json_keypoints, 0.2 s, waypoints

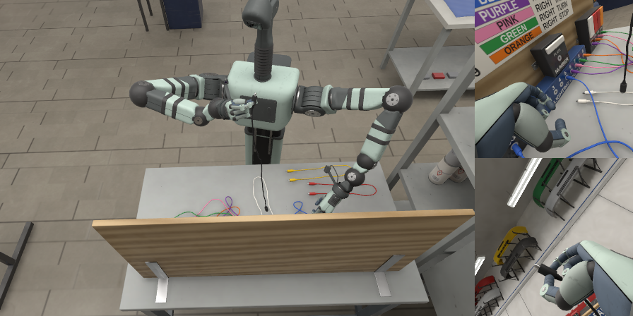R 376 38 643, -3 91 42, 90 -16 42, 3, tips 13 27 91, 15 47 92, 5 38 53, -8 36 46. L 398 286 150, -10 -42 -90, -97 25 -1, 10, tips 14 -23 91, 14 -56 92, 5 -36 63, -8 -34 56. Base. Camera 995 154 1247, -57 -16 -81, -24 97 -3
{"right": {"points": [380.2, -70.8, 592.2, 366.1, 39.9, 637.9, 386.5, 36.2, 647.3], "thumb": [13.5, 27.3, 90.6], "index": [15.4, 47.2, 91.9], "middle": [5.4, 38.0, 52.8], "ring": [-8.5, 36.2, 46.5]}, "left": {"points": [409.7, 336.4, 258.5, 383.4, 289.7, 150.1, 412.7, 282.1, 150.5], "thumb": [14.4, -23.2, 90.8], "index": [14.3, -55.7, 91.8], "middle": [5.2, -36.3, 62.6], "ring": [-8.4, -33.7, 55.8]}, "base": [0.0, 0.0, 0.000]}

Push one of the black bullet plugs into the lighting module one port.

{"right": {"points": [380.0, -70.9, 591.8, 367.2, 39.6, 638.1, 385.1, 36.3, 646.4], "thumb": [17.0, 47.2, 78.6], "index": [18.8, 29.4, 79.6], "middle": [5.5, 38.0, 52.7], "ring": [-8.4, 36.2, 46.4]}, "left": {"points": [409.4, 336.3, 258.6, 383.1, 289.6, 150.1, 412.6, 282.0, 150.6], "thumb": [14.5, -22.5, 91.2], "index": [14.0, -55.6, 91.6], "middle": [5.2, -36.4, 62.8], "ring": [-8.4, -33.8, 56.2]}}
